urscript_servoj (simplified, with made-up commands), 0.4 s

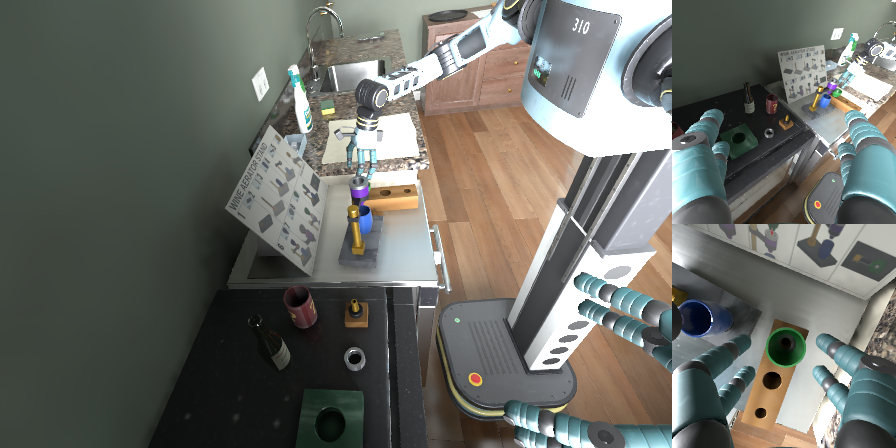R joints 32 51 -47 109 51 -80 116, 483 -230 150, 25 8 -96, 29 -96 0, 61, tips 18 -39 130, 19 38 131, -19 38 131, -19 -38 131. L joints -36 42 71 106 -57 93 -144, 323 466 400, 64 -68 -36, -69 -71 11, 112, tips 19 66 131, 19 -66 131, -19 -66 131, -19 66 131. Torso joints 869. Base. Camera 470 578 677, 11 -73 -67, -99 -1 -15
right: servoj([0.5658, 0.8970, -0.8143, 1.8939, 0.8880, -1.3899, 2.0277])
right: rq_move(116)
right: set_thumb([0.018, -0.039, 0.130])
right: set_index([0.019, 0.038, 0.131])
right: set_middle([-0.019, 0.038, 0.131])
right: set_ring([-0.019, -0.038, 0.131])
left: servoj([-0.6196, 0.7271, 1.2428, 1.8421, -0.9979, 1.6257, -2.5091])
left: rq_move(0)
left: set_thumb([0.019, 0.066, 0.131])
left: set_index([0.019, -0.066, 0.131])
left: set_middle([-0.019, -0.066, 0.131])
left: set_ring([-0.019, 0.066, 0.131])
set_torso([0.869])
set_base([0.000, 0.000, 0.0000])

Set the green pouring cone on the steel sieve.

right: servoj([0.5144, 0.8909, -0.8434, 1.8536, 0.8243, -1.2940, 2.0521])
right: rq_move(115)
right: set_index([0.019, 0.039, 0.131])
left: servoj([-0.6198, 0.7275, 1.2443, 1.8429, -0.9974, 1.6258, -2.5077])
set_base([0.000, 0.000, -0.0001])
